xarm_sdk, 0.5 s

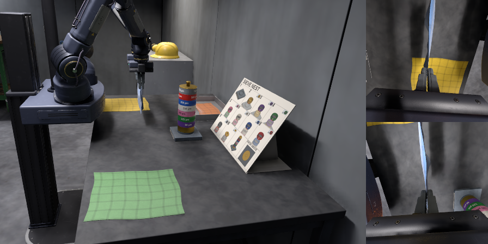R 353 -27 201, 0 0 -100, 100 0 0, 3. L 352 158 203, 0 0 -100, -100 0 0, 2. Base. Camera 241 -1359 552, 22 90 -37, 97 -22 5
right.set_servo_cartesian([352.8, -26.8, 201.0, -180.0, -0.1, 90.1])
right.set_gripper_position(20)
left.set_servo_cartesian([351.8, 157.7, 202.9, 179.8, 0.0, -90.0])
left.set_gripper_position(18)
base.move(0.0, 0.0, 0.0)

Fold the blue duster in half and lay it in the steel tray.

right.set_servo_cartesian([352.2, -26.2, 201.3, -180.0, 0.0, 90.1])
right.set_gripper_position(0)
left.set_servo_cartesian([351.0, 158.4, 202.5, 179.7, -0.2, -90.0])
left.set_gripper_position(0)
base.move(84.6, 74.5, 0.1)
